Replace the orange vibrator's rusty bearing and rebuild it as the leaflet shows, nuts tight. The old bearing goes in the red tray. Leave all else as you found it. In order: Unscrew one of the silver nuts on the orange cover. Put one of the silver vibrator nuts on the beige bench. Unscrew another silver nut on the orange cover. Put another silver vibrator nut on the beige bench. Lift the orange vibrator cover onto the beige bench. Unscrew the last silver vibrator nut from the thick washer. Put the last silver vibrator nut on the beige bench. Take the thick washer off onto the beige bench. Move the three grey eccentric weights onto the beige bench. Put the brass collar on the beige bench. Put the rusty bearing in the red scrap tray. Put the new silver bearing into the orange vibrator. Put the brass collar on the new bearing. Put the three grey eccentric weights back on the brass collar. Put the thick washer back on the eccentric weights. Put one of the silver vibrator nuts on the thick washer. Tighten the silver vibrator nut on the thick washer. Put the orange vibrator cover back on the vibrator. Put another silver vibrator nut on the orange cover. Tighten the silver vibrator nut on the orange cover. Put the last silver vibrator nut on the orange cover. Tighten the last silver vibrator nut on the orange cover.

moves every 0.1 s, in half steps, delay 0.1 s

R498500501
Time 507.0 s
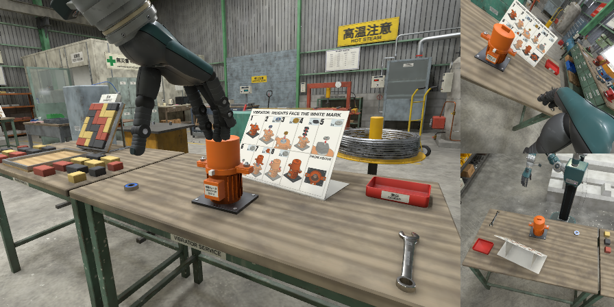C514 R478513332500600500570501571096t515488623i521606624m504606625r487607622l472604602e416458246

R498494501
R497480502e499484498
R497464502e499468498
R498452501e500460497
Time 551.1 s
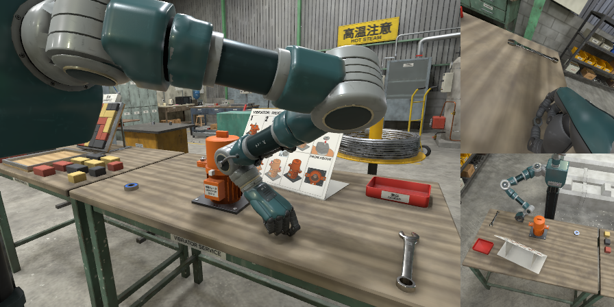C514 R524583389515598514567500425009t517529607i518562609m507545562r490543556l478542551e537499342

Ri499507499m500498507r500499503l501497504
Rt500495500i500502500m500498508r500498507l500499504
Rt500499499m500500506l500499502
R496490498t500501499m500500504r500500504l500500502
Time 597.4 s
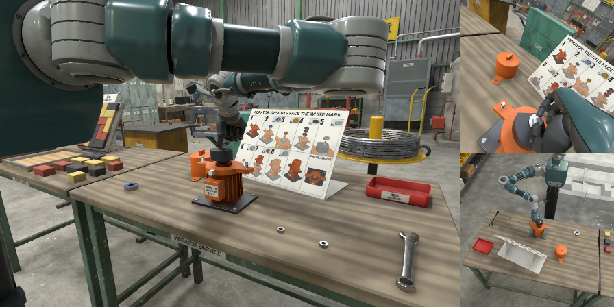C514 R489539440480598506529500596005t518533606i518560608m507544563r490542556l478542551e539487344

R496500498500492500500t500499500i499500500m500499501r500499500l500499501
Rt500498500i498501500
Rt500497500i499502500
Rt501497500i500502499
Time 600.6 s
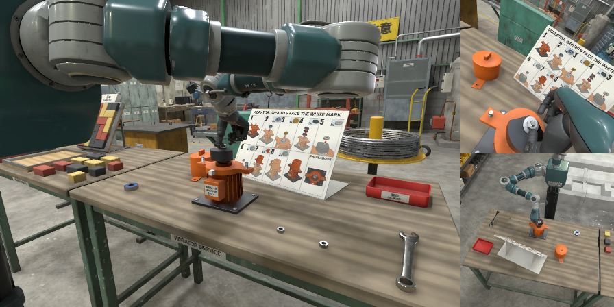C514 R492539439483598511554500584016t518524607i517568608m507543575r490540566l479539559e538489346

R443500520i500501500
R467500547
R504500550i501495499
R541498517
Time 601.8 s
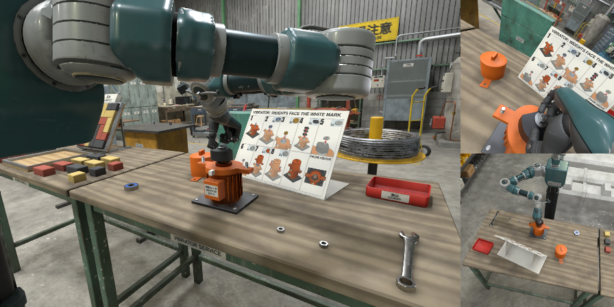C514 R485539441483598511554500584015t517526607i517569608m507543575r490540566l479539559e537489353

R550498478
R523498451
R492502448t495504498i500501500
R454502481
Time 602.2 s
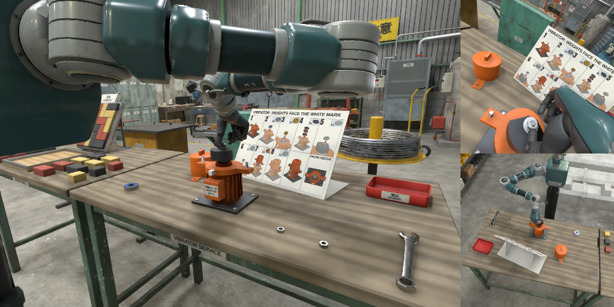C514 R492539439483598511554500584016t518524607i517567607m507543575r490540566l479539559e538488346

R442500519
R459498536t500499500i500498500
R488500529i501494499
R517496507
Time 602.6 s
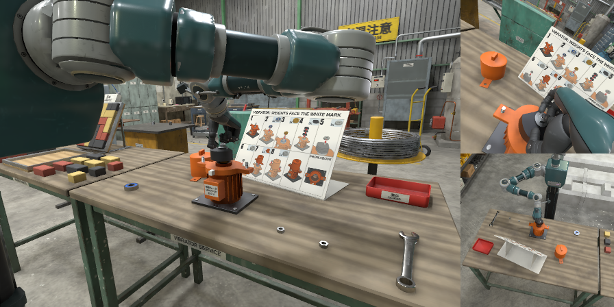C514 R485539440482598511554500584015t517526606i517570608m507543575r490540566l479539559e537490352

R528498489i500499500
R518498487i500501500
Ri500501500
R496500501
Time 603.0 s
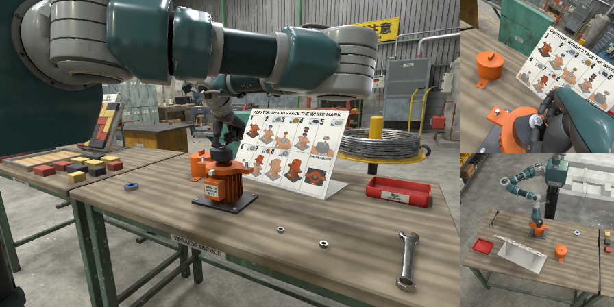C514 R489539439482598511554500584015t517525606i517568608m507543575r490540566l479539559e538489349

hold
R497500500
R491500502
R485500508
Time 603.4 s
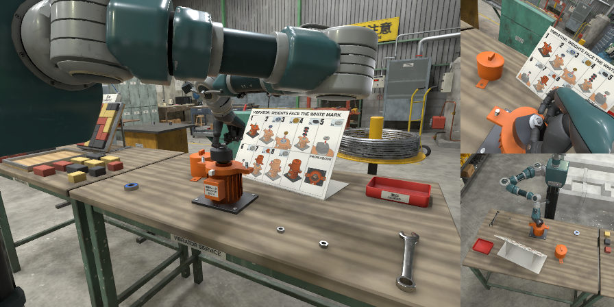C514 R489539440483598511554500584015t517525606i517568608m507543575r490540566l479539559e538489349

R481500511
R482498513
R495498518
R511498522
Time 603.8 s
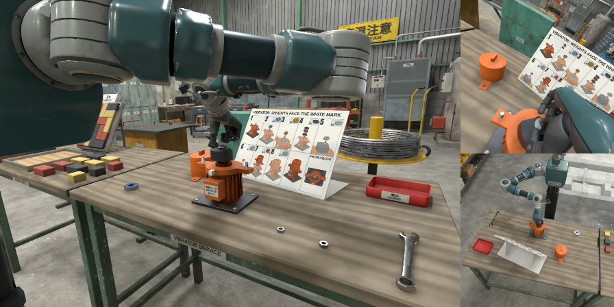C514 R486539442483598511554500584015t517525606i517568608m507543575r490540566l479539559e537490353

R534500502
R543500476
R522498452t498501500
R494500447e508494461
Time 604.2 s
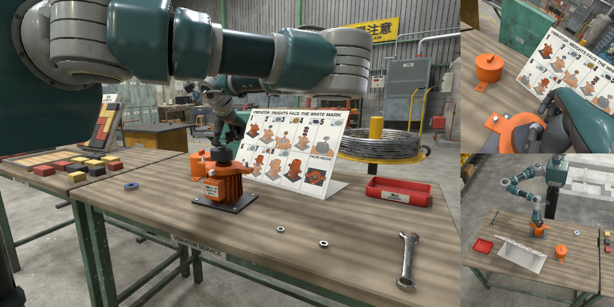C514 R490539443482598511553500585017t523523607i517568608m507543575r490540566l479539559e537489350

R459502477t497502499e499502508
R445500519e491508550
R467500547e490504552
R504500550i501496499e496498525
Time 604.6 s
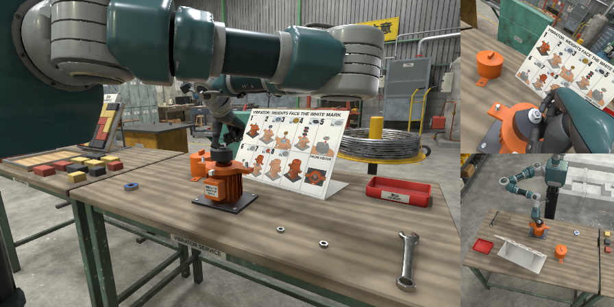C514 R487539438483598512554500584017t517526606i517572608m507543575r490540566l479539559e538490350

R540498518e507494478
R550498478t501500500e512492447
R523498451
R494502447
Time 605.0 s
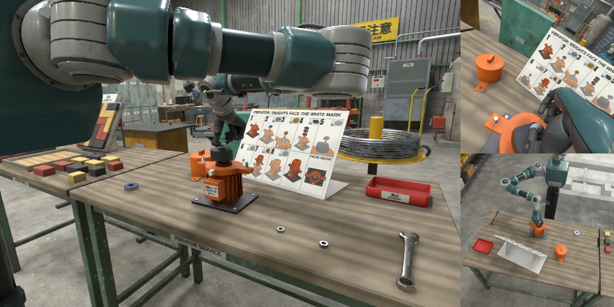C514 R490539443482598511553500585018t522523607i517568607m507543575r490540566l479539559e538489350

R457502482t497502499
R443500520t499500500
R467498547i500499500
R504498550i500496499
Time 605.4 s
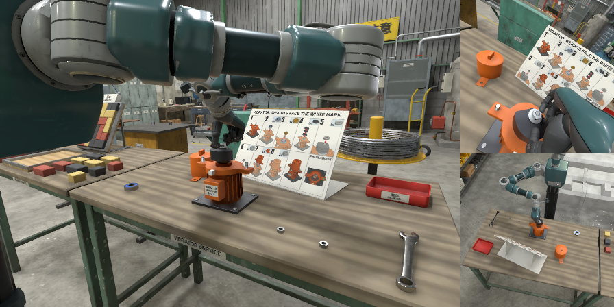C514 R487539438483598512554500584016t517526606i517572608m507543575r490540566l479539559e537489350

R540496518i500499500
R550498478
R523498451
R492502448t495503499
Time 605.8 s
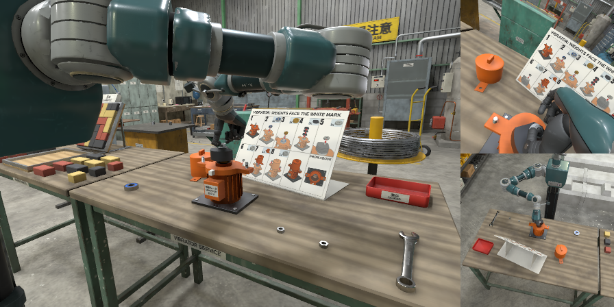C514 R490538443482598511553500585017t523523607i517568608m507543575r490540566l479539559e538489350

R457502482t497502499
R445500519
R467500547
R504500550i501496499
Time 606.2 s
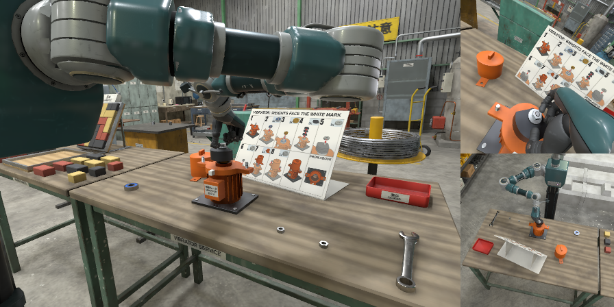C514 R487538438483598511554500584016t517526606i517572609m507543575r490540566l479539559e537490350

R540496518
R550496478e514486446
R523498451t499500500e512488444
R494502447
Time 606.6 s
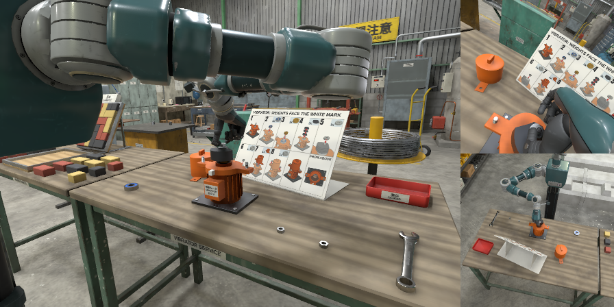C514 R490538443482598511553500585017t523523607i517568608m507543575r490540566l479539559e538489350

R457502482
R443500520
R467500548i500499500
R504500550
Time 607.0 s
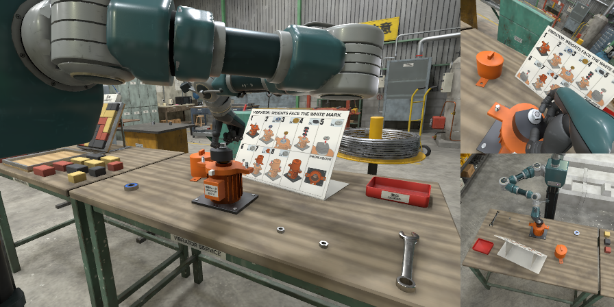C514 R487538438483598512554500584017t517526606i517571608m507543575r490540566l479539559e538489350

R539496517
R550498478
R523498451
R492502448
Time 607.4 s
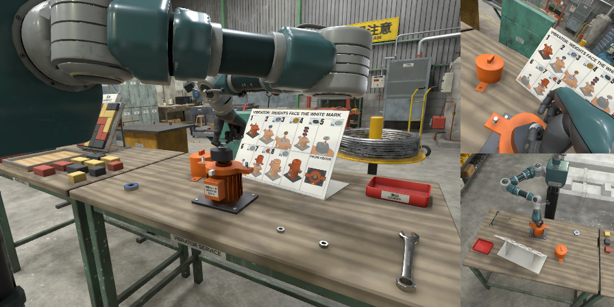C514 R490538443482598511553500585017t523523607i517568608m507543575r490540566l479539559e538489350

R457502482t497502499
R443500520
R467498547
R505498549
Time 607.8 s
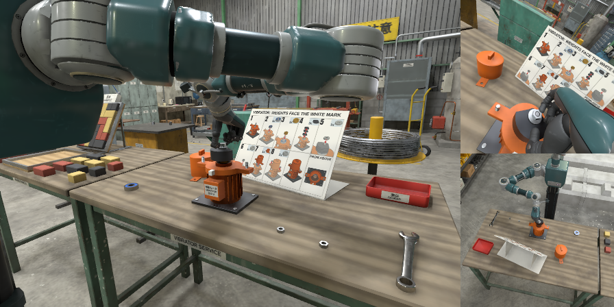C514 R487538438482598512554500584016t517526606i517571609m507543575r490540566l479539559e537490350

R541496517
R550498478
R522500452t499500500
R492502451t495503499e507494465
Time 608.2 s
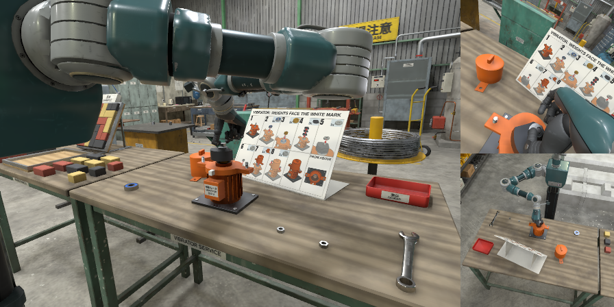C514 R490538442482598511553500585017t522523608i517568608m507543575r490540566l479539559e538489349

R456502483
R444498518
R462500533
R493500525
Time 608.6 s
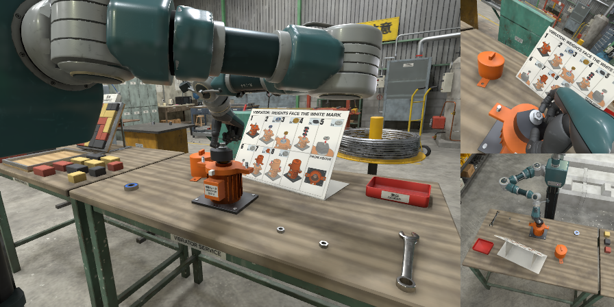C514 R486538438483598511554500584016t517526607i517571609m507543575r490540566l479539559e537489350

R518498505
R526498490
R516498488
hold
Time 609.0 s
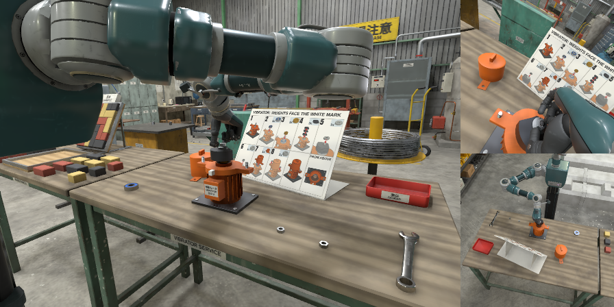C514 R488538440483598511554500584015t517526607i517568608m507543575r490540566l479539559e537489350

R496500501
hold
hold
hold
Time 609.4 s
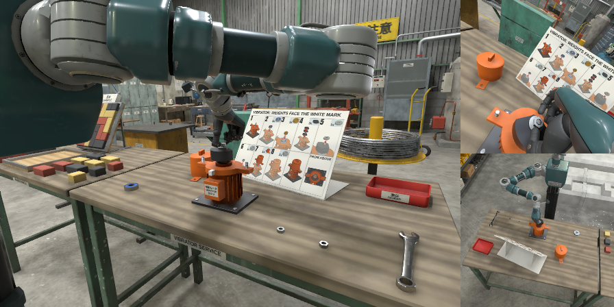C514 R489538440483598511554500584015t517526607i517568608m507543575r490540566l479539559e538489349

R497500497500504500500
R497500497500512500500
R496502498502520499500
R499502498502524499500
R499502498500522500500
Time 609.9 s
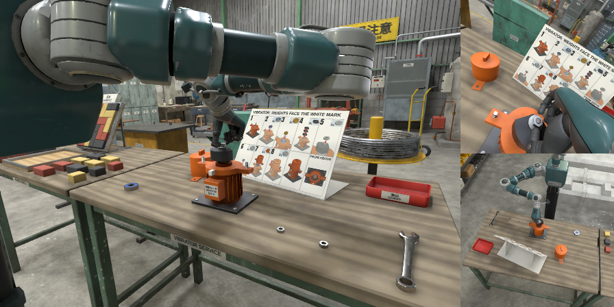C514 R489538440484598513560500580015t517526607i517568608m507543575r490540566l479539559e537490351

R499500498500516500500
hold
hold
hold
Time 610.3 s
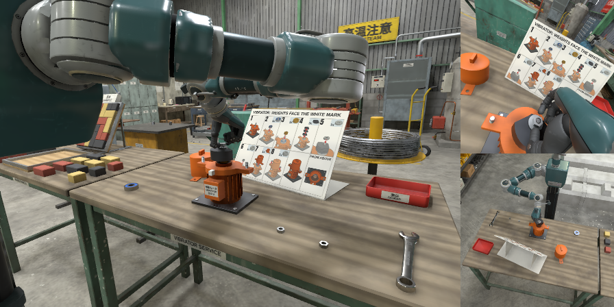C514 R489539440485598515569500572015t517526607i517568608m507543575r490540566l479539559e536491353

Rt501504500i501495500
hold
Ri501495500
Rt500502500i500495500
Rt500502500i500495500
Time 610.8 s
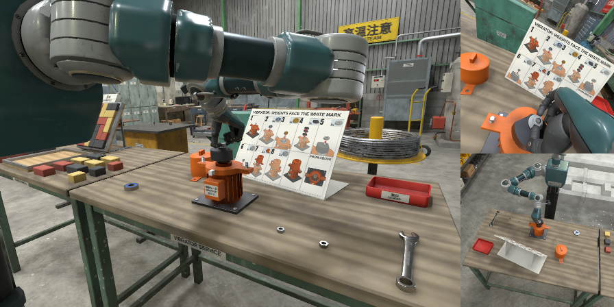C514 R489539440485598515569500572009t518530607i518563608m507543575r490540566l479539559e536491354

Rt500502500i500495500
Rt500500499i500498499
Rt500504497i501495497m500500497r500501498l500500498
Rt501508496i502492495r500500497
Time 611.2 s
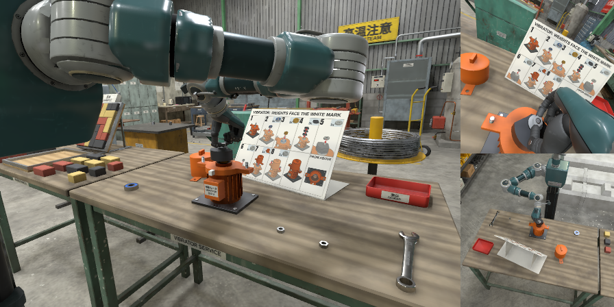C514 R489539440485598515569500572006t517531607i518560608m507543575r490540566l479539559e536491354

R496500498t501509496i502492495m500500497l501500497
R496498498t501509496i502490495m500500497r500500497
R497496500t501509496m500500497r500500497l501501498
R497494500m500500497r500500497l500500498
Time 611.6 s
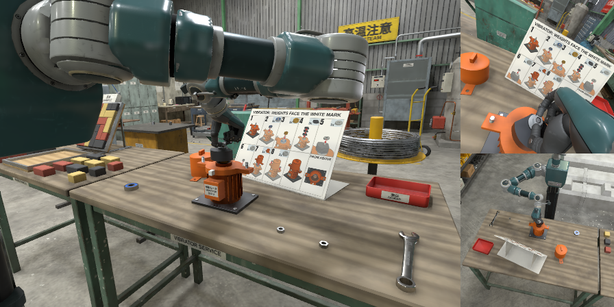C514 R489539440485598515569500572004t518533606i519559607m507543571r491540563l479539556e536491354

Rm500500497r500500497l500500498
R497496500
Rm500500497r499501497l500501498
R497494500
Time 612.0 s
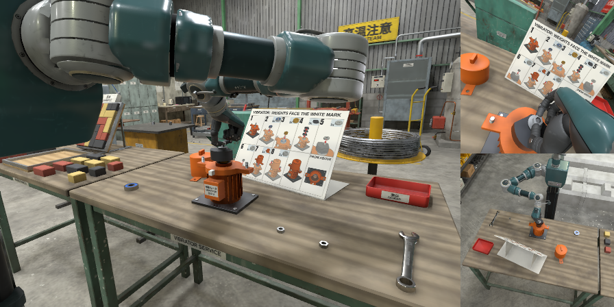C514 R489538440485598515569500572003t518533606i519559608m507543567r491540559l479540554e537490354

R497488500
R496484498i501489495m500501498r500501499l500501499
R496484498
R496488498
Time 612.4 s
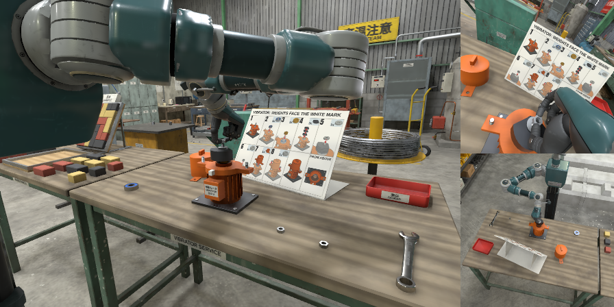C514 R489536440485598515569499572004t518533606i518559608m507544564r490541557l478541552e537489354

R497492500m500501499r500501499l500501499
hold
hold
hold
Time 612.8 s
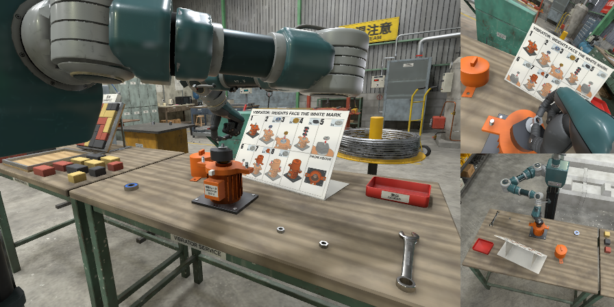C514 R489534440485598515569500572004t518533606i518559608m507545563r490542556l478542551e537489354

R502492496
R510486494
R531492484500498500500
R554506474500496500500
R573522465500494500500
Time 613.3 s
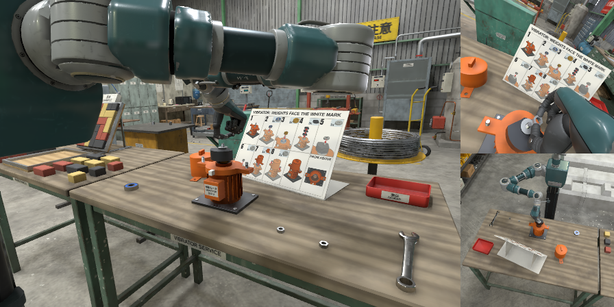C514 R493533438485598515569500573004t518533606i518559608m507545563r490542556l478542551e538487350

R583534462500492500500
R583544462500492500500
R580550461500490500500
R573558465500490500500
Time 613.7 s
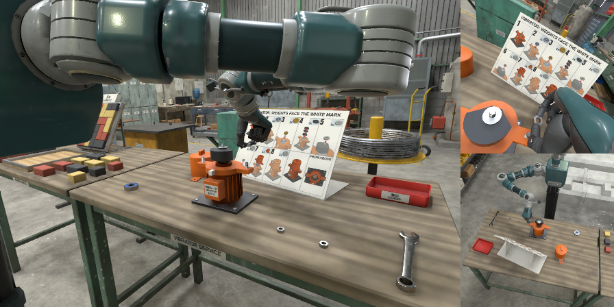C514 R510540430484598514565500576004t518533606i518559608m507545563r490542556l478542551e539488330

R567566468502490499500
R557578474502492499500
R547586478500492500500e494512478
R534594484500492500500e498512494
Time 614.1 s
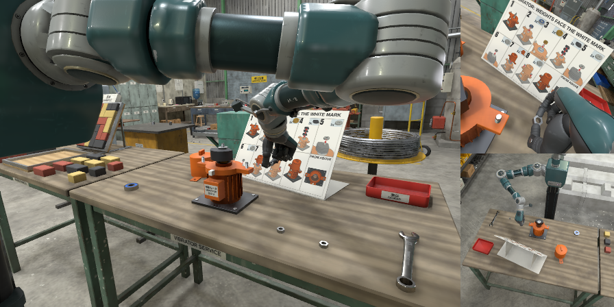C514 R524554424483598513559500581004t518533606i518559608m507545563r490542556l478542551e537489318

R524596487502494499500
R512590492
R505578496
R500554500500500500500
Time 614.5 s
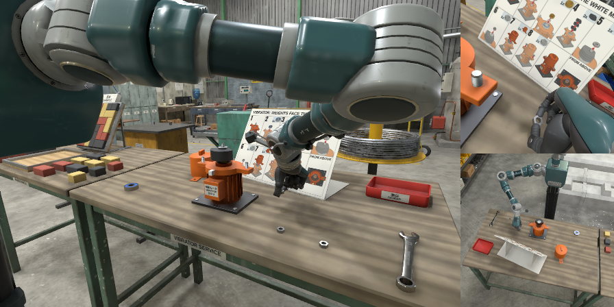C514 R530574421483598512555500583004t518533606i518559608m507545563r490542556l478542551e537494319

R499534498
R497514500
hold
R497498500
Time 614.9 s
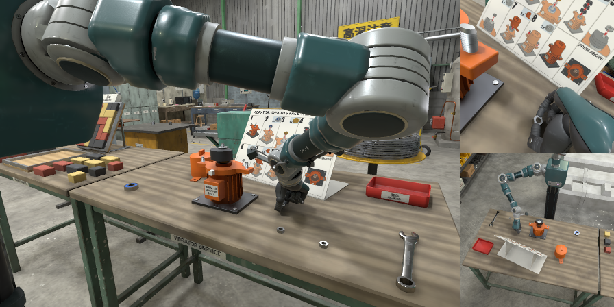C514 R531583421482598512555500583004t518533606i518559608m507545563r490542556l478542551e536498321

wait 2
R497500500
R497502500
R497504500
R497504500
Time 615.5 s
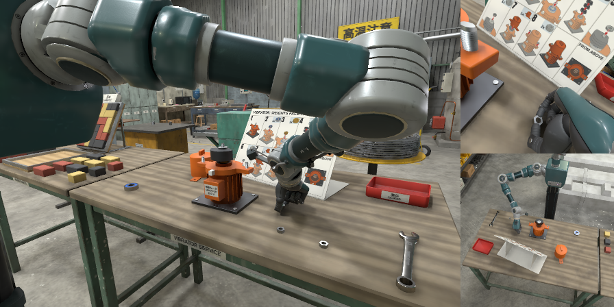C514 R531583421482598512555500583004t518533606i518559608m507545563r490542556l478542551e536498321

R497506500
R497506500
R497498500
hold
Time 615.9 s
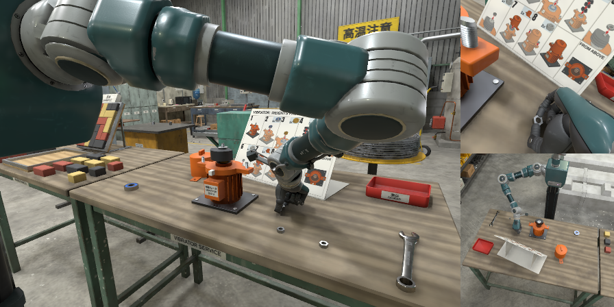C514 R531584421482598512555500583004t518533606i518559608m507545563r490542556l478542551e536499321

hold
hold
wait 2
Rt500507497i502490495r500501500
Rt500503499i501496498
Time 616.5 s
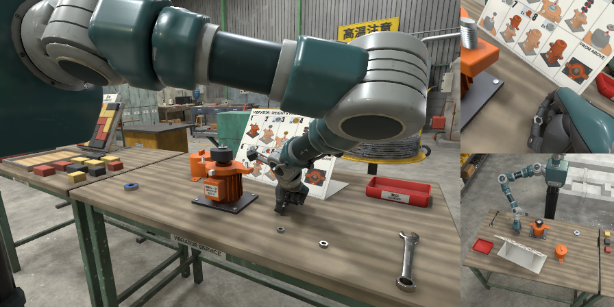C514 R531584421482598512555500583004t518533606i518559608m507545563r490542556l478542551e536498321

Rt500499500i500501500r500499500
Rr500499500
Rt500498500i500501500
R499500498t500497500i500502500
Rt500495501i499505500m500500501
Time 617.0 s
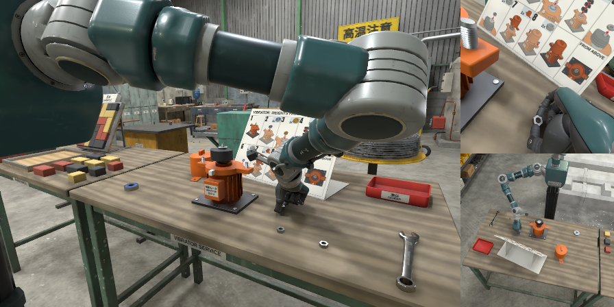C514 R531584421482598512555500583007t518531607i518561608m507545563r490542556l478542551e536498321

Rt499492501i499508499m500499505r500498503l500499501
Rt499493501i499508499m500499506r500499506l500498503
R496500498t499494500i500503500m500500506r500499505l501498506
Rt499494499i500502500m500500506r500500503l501499504
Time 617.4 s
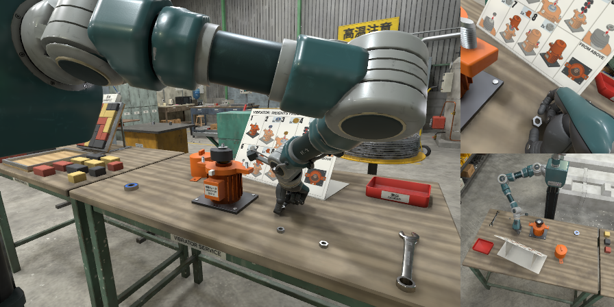C514 R531584421482598512555500583017t518524607i517569607m507544567r490540559l478541552e536498321

R496490498t496490499i499505500m500499505r500500502
R497476500t498491499r500500502l500500502
R496450501t500498500r500500502
R491426502t502503499r500500502
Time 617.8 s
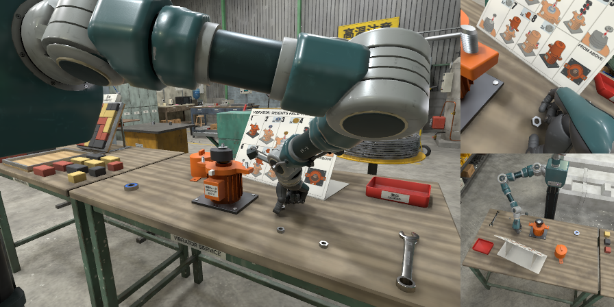C514 R531582421482598512555500583028t515516607i516574608m507543573r490540563l479540557e536497320

R484406506499500498500m500500501r500500502l500500501
R475396508l500500501
R462394515497498497500
R452398521497498497500
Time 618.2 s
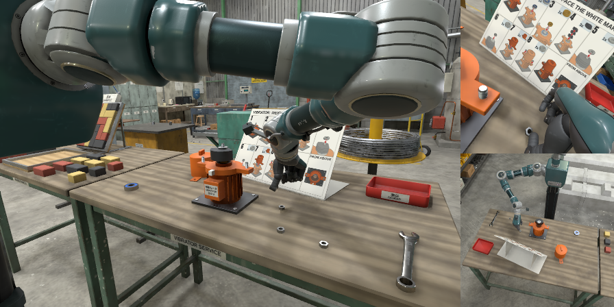C514 R528563422483598511555500583025t517519606i516575608m507543574r490540565l478540558e537491317

R437408528497498497500l501499501
R427418532497498497500e510480545
R417428536497498497500
R411436538497498497500
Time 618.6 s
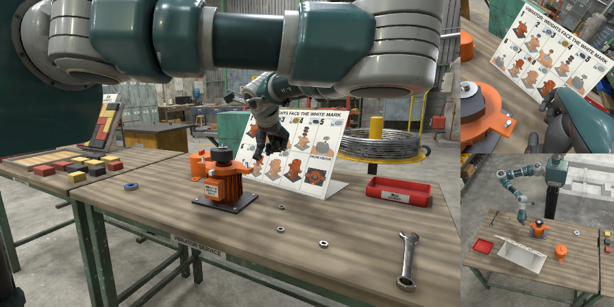C514 R516544427485598510554500584025t517519606i516575608m507543574r490540566l479539559e538487323

R408446538497498497500
R408454538497500497500
R420472533497500497500
R437490526
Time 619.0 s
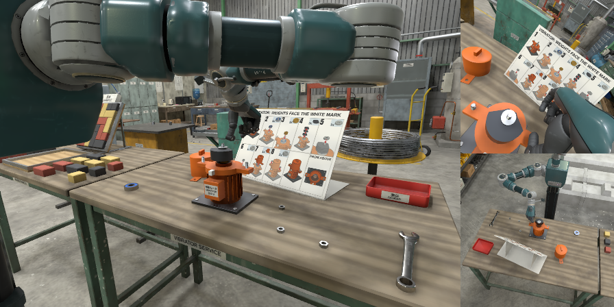C514 R498532435488599508554500584025t517519606i516575608m507543574r490540566l479539560e539485342

R464508513
R484520503
R496518498
hold
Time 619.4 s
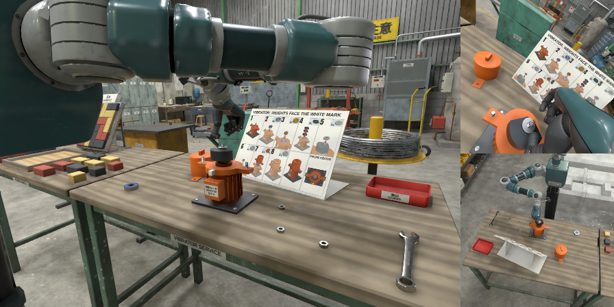C514 R490533439489599507554500584025t517519606i516575608m507543574r490540566l479539560e537486351

hold
hold
R496506501
R496514501
R496526501
